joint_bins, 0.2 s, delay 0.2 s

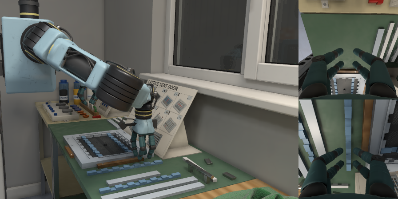R joints 51 58 -76 116 63 -82 -30, 390 -214 48, 0 0 -100, 4 100 0, 21, tips 19 -19 131, 19 19 131, -19 19 131, -19 -19 131. L joints 83 93 -97 125 -98 78 33, 350 375 135, 0 0 -100, 100 1 0, 22, tips 19 19 131, 19 -19 131, -19 -19 131, -19 19 131. Torso joints 688. Base. Camera -34 -1079 421, 45 87 -18, 89 -45 3

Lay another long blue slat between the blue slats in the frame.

125 126 126 123 125 132 127 49 128 128 128 128 128 128 128 128 128 128 128 128 128 128 128 128 128 128 128 51 128 128 128 128 128 128 128 128 128 128 128 128 128 128 128 128
